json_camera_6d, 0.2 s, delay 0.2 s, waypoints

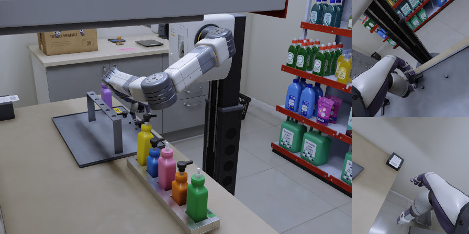R -503 -395 1717, -1 92 39, -90 16 -40, 96, tips 15 -12 123, 21 106 124, 4 106 125, -13 107 122, -28 104 102. L -147 18 1504, -2 92 39, -85 20 -49, 19, tips 16 -29 124, 24 -63 125, 6 -63 124, -10 -40 64, -21 -39 58. Base. Camera 640, 1 -92 -39
{"right": {"position": [-0.503, -0.395, 1.717], "rotation": [0.432, 0.358, -0.828, -0.902, 0.157, -0.403], "gripper": 0.096, "thumb": [0.015, -0.012, 0.123], "index": [0.021, 0.106, 0.124], "middle": [0.004, 0.106, 0.125], "ring": [-0.013, 0.107, 0.122], "little": [-0.028, 0.104, 0.102]}, "left": {"position": [-0.147, 0.018, 1.504], "rotation": [0.531, 0.340, -0.776, -0.847, 0.196, -0.494], "gripper": 0.019, "thumb": [0.016, -0.029, 0.124], "index": [0.024, -0.063, 0.125], "middle": [0.006, -0.063, 0.124], "ring": [-0.010, -0.040, 0.064], "little": [-0.021, -0.039, 0.058]}, "base": [0.000, 0.000, 0.000]}

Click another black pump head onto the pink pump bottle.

{"right": {"position": [-0.503, -0.395, 1.717], "rotation": [0.432, 0.358, -0.828, -0.902, 0.157, -0.403], "gripper": 0.096, "thumb": [0.015, -0.012, 0.123], "index": [0.021, 0.106, 0.124], "middle": [0.004, 0.106, 0.125], "ring": [-0.013, 0.107, 0.122], "little": [-0.028, 0.104, 0.102]}, "left": {"position": [-0.147, 0.009, 1.500], "rotation": [0.530, 0.341, -0.776, -0.848, 0.196, -0.493], "gripper": 0.003, "thumb": [0.017, -0.048, 0.117], "index": [0.022, -0.053, 0.122], "middle": [0.006, -0.054, 0.121], "ring": [-0.010, -0.040, 0.061], "little": [-0.020, -0.039, 0.056]}, "base": [0.000, 0.000, 0.000]}
